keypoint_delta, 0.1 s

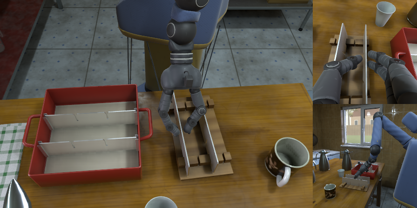R 76 642 390, 3 76 -64, -100 -3 -8, 13, tips 0 -18 177, 15 17 178, -15 17 178. Camera 714, 1 81 59, 100 -1 0

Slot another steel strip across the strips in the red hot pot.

R500500500496500500505500500t500504500i500496500m500497501
